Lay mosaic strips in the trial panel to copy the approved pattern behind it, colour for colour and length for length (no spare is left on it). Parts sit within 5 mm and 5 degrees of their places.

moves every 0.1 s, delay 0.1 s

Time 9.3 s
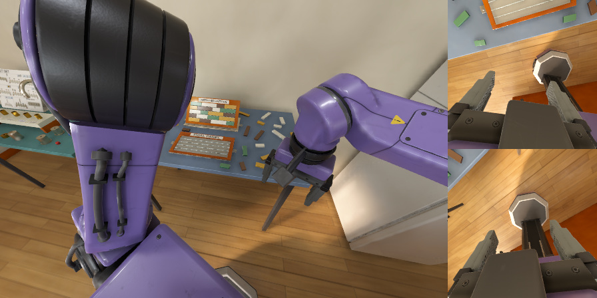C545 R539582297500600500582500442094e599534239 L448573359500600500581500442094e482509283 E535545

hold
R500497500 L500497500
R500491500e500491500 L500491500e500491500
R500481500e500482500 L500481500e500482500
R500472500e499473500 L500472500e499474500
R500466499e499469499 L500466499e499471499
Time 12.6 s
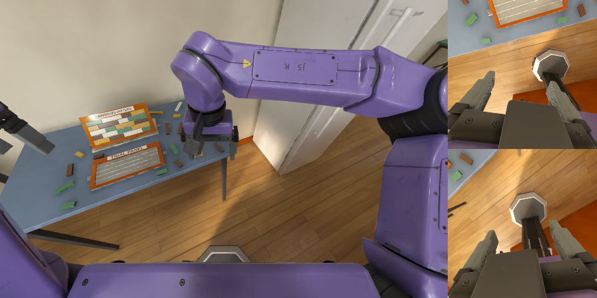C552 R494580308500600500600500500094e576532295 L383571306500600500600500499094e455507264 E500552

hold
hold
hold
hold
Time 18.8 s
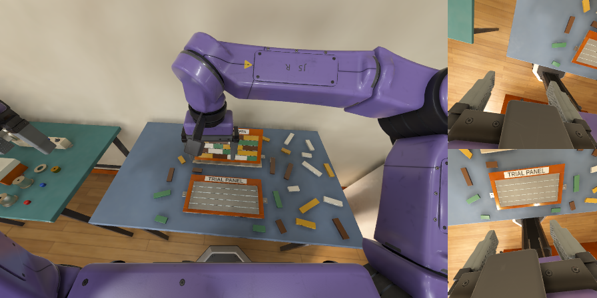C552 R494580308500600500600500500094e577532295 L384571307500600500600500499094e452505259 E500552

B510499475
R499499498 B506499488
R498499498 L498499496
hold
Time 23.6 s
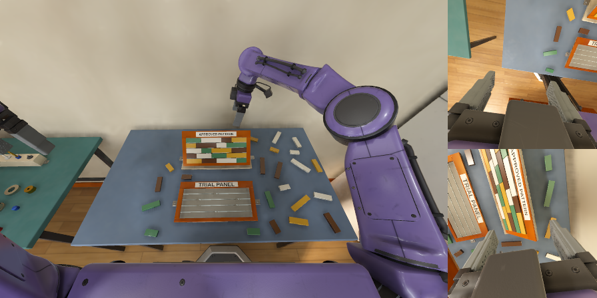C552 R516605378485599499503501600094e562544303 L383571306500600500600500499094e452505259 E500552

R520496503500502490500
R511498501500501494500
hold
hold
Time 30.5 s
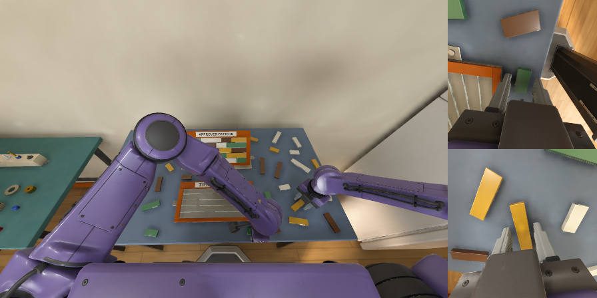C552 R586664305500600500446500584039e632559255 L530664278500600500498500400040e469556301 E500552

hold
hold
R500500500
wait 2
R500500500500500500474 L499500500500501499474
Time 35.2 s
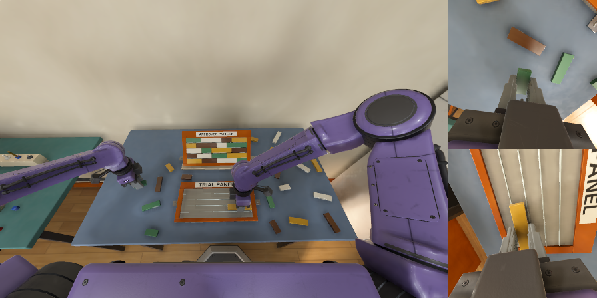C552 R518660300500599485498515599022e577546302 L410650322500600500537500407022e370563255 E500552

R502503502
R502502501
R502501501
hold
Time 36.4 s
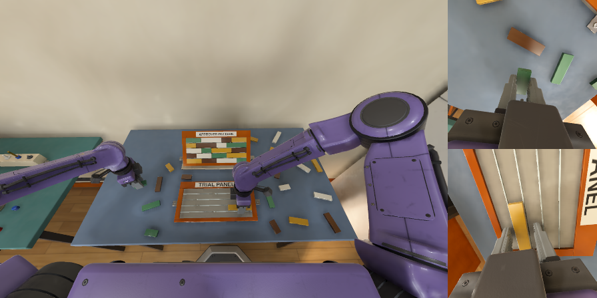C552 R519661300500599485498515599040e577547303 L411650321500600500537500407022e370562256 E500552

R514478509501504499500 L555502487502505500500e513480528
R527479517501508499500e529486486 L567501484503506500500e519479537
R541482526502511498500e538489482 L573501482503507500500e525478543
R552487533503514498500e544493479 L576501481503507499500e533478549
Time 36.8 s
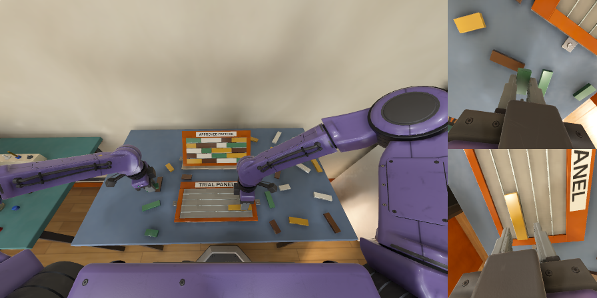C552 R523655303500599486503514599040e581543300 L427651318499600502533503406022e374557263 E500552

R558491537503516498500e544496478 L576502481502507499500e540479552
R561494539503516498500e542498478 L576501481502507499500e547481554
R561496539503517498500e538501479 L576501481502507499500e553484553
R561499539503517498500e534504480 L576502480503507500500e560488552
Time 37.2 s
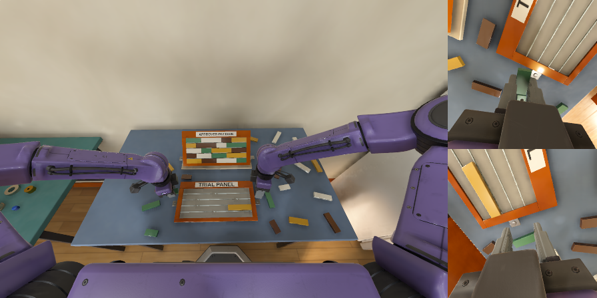C552 R541652315500599489520511597040e595541294 L450652312499600505526505403022e385550279 E500552

R561500539503517498500e531506481 L576502480503507500500e565492548
R561501539503517498500e527508483 L577502481503507500500e570495544
R562502539504517498500e524509485 L577502481503507499500e573498538
R562503539504517498500e521511488 L577502482503507499500e575500532
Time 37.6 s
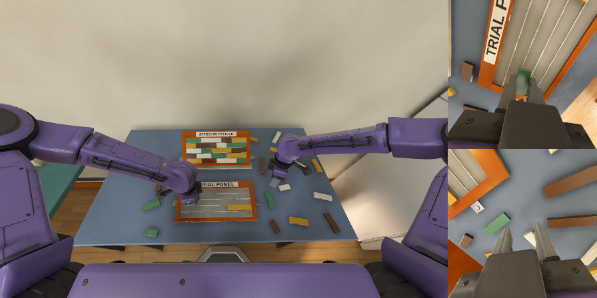C552 R559652327500600492537508593040e605543287 L473652306499600508518508402022e405546295 E500552

R561503539504517498500 L576502481503507500500e576503525
R561504539503517499500 L576502482503507500500e576507519
R561504539503517499500 L576503482503507500500e577508512
R560505539503516499500 L575504482503507500500e573511507
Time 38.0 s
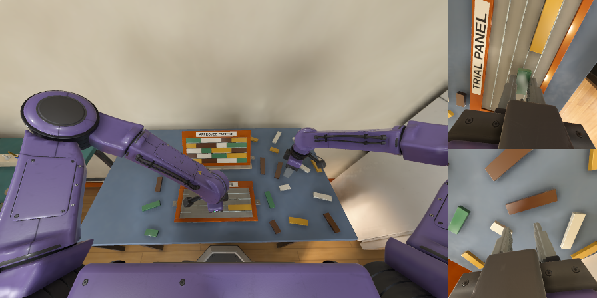C552 R578653339500600496553504584040e611547284 L496653301499599511511511401022e428547304 E500552

R557505537503515499500 L572505483503507500500e569513502
R550506532503514499500 L563505485502506500500
R540506526503511499500 L551506488502505500500
R527505518502508499500 L535505492
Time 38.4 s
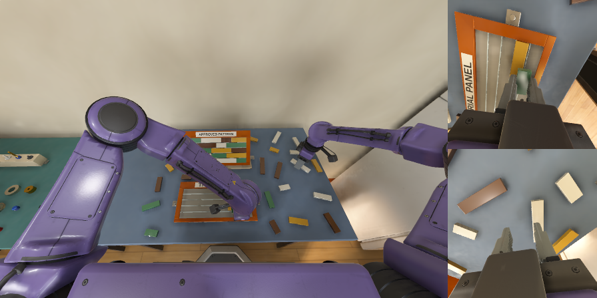C552 R595655350500600498566502575040e613552284 L517655295499599514504514401022e450550305 E500552

R515503510 L519504496
R506501505501502500500
hold
hold
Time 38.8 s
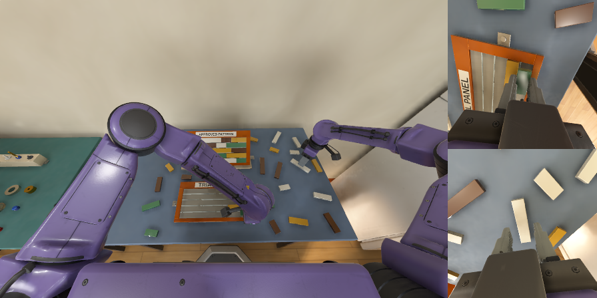C552 R601656353500600499570500571040e613554285 L524656294500599515502515401022e459553304 E500552

hold
R500506499 L501505499
R500512499 L501510499500501500500
R499517499 L501514499
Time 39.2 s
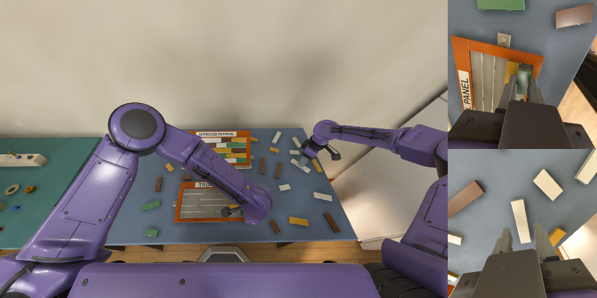C552 R601657354500600500570500571040e614555285 L524657294500599515502515401022e459553304 E500552

R499518499 L501514500
R499516500 L501511500e504509501
R500513500 L502507498e502507501
R500509500
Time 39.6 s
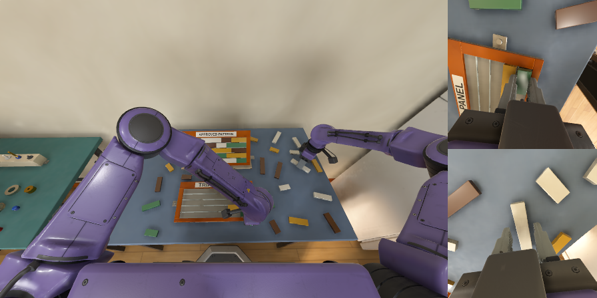C552 R601662353500600500570500571040e613557287 L525661293500599515501515401022e461555304 E500552

R500505500 L502501498
L502500499
hold
hold
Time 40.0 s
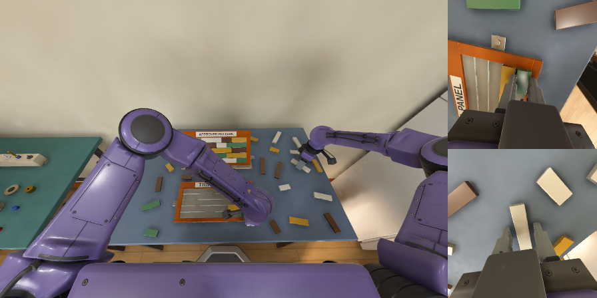C552 R601664353500600500570500571040e613558287 L525661293500599515501515401022e461556304 E500552

hold
R500501500500500500473 L502500499500500499518
hold
hold
R500500500 L500500500500500500500
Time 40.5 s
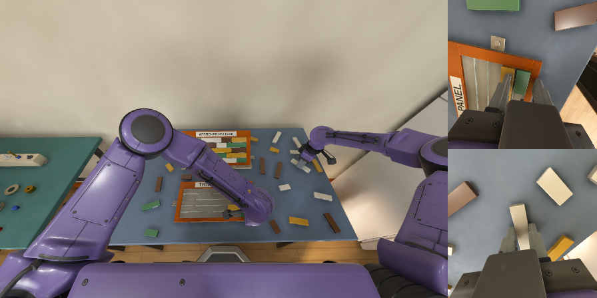C552 R601664353500600500570500571022e612558288 L525661293500599515501515401040e461556304 E500552

R500496500 L500497500
R500489500 L500490500
R496481497500499500500 L495482503500501500500
R487475491501497500500 L486477508499503501500
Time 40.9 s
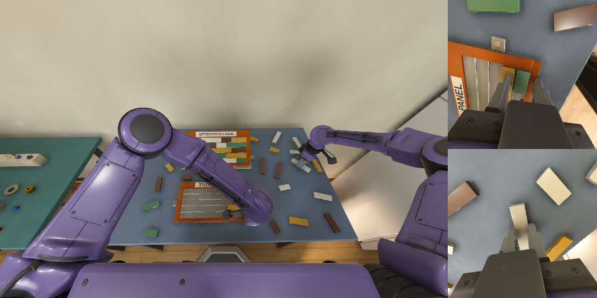C552 R600662353500600500570500571022e612558287 L526660293500599515501515401040e461556304 E500552

R474473483501494500500 L471477517499507501500e462487505
R458475474502490500500e505475485 L457480525498511502500e445490507
R447479467502487499500e502475486 L445484531497514502500e433493506
R439484462502486499500 L438487534497515502500e427495502
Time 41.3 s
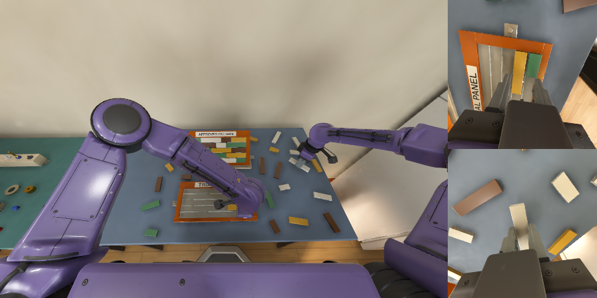C552 R592655348500600502565499576022e613551284 L517653298500599514493514401040e452551305 E500552

R437488460502485499500 L435490535497516502500e425499497
R436492458502485500500 L434492534497516502500
R437495458502485500500 L434493534497516502500
R436498458502485500500e479482509 L434494533497516502500e431505481
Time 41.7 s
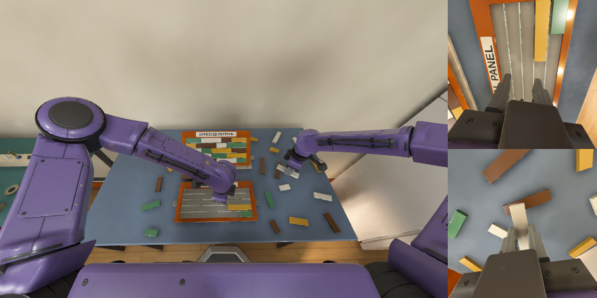C552 R573651336501600504553496585022e612544282 L498650309500599510477510403040e429551305 E500552

R436499459503485500500 L434495534497516502500e435508478
R436501458503484500500 L434497533497517501500e438511474
R436502458503484500500 L434498535498517501500e443512472
R436503458502484499500 L434499536498517501500e451513472
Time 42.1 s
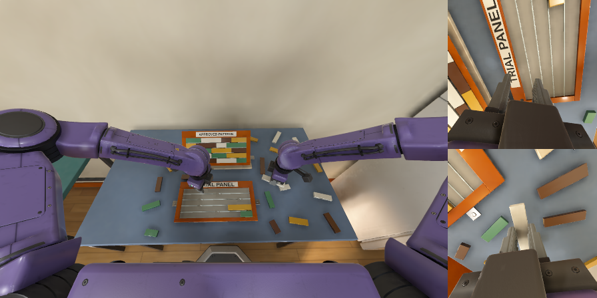C552 R554651324500600508538493592022e604538285 L477648320500600507460507409040e408553299 E500552

R436504458502485499500 L435500537498516501500e459515474
R436505458502485499500 L436502539497516502500e466515477
R436505459502485499500 L438504541497517501500
R437505458502485499500 L439506542497517501500
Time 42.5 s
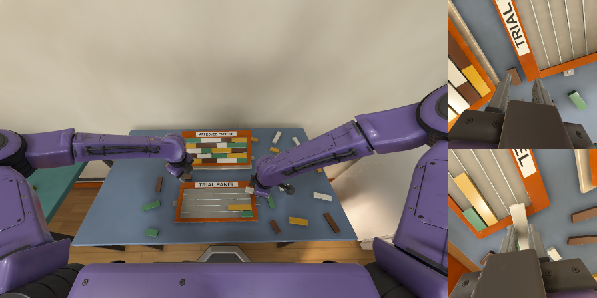C552 R534652311501599511523490597022e590534292 L458649331500600504445504417040e394557291 E500552

R438505460503485499500e436501515 L442509543498516501500
R441506461503486499500 L446512542498515501500
R448506466502487499500 L455515537498513501500
R458507472501490500500 L466517529499510500500
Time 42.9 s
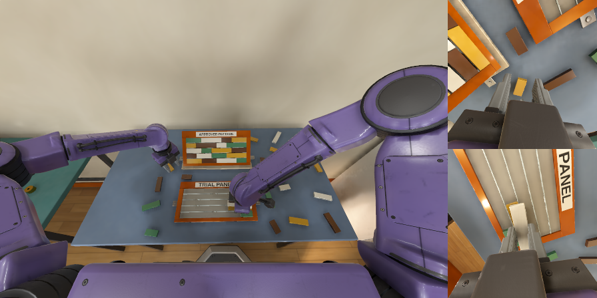C552 R515654299501599514507486599022e570534297 L440651345500600501432501427040e389561287 E500552

R471506480501493500500 L478516519500507500500
R484504489 L489510510500504500500
R493502495 L496505504
hold
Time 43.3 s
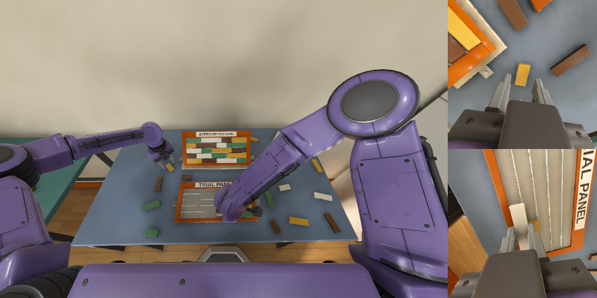C552 R506656293500599515499485599022e557535298 L433656351500600500426500433040e389565288 E500552

hold
hold
hold
R500505500 L500506500
R499510500 L499512500
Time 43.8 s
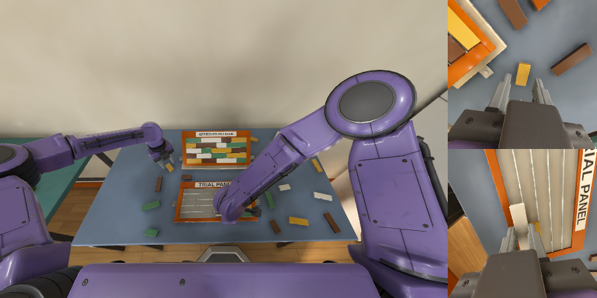C552 R506656293500599515499485599022e556536298 L433656351500600500426500433040e389565289 E500552

R500514500 L499517500
R500515500e494512506 L499518500500501500500
R500511500 L500516500
R501507499 L500513500e501510502
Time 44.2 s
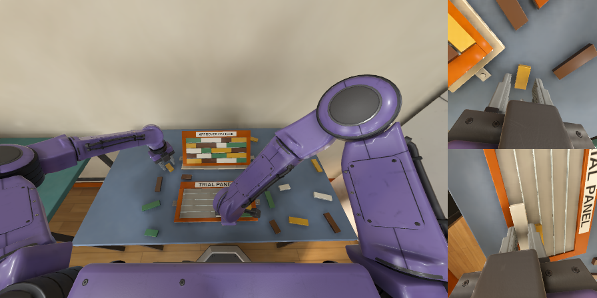C552 R506659293500599515499485599022e554538300 L432660351500600500426500433040e390567289 E500552

R502503498 L500509500e500508501
R503502498 L500505500
hold
hold
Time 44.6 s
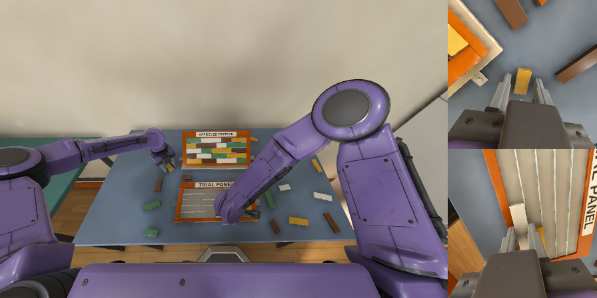C552 R506662293500599515499485599022e553540300 L432664351500600500425500434040e390570290 E500552

hold
hold
hold
hold
hold
L501499499
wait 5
R501500497
hold
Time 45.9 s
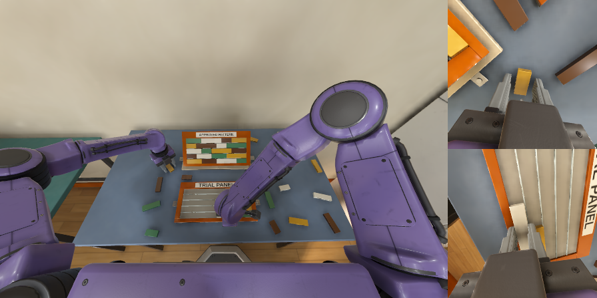C552 R506662293500599515499485599022e553540300 L433665351500600500425500434040e390570290 E500552

hold
hold
R501500498499501500518 L500500499500500500474
hold
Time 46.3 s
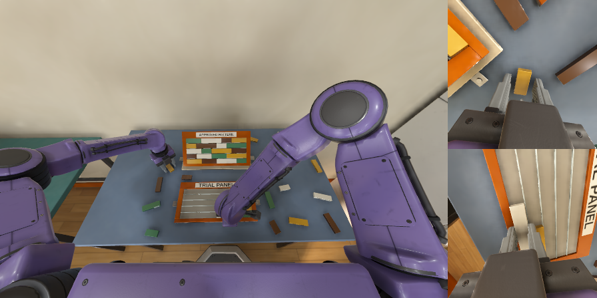C552 R506662293500599516499484599022e553540300 L433665351500600500425500433036e390570290 E500552

hold
hold
R499499500 L500498501
R499492500 L500492500
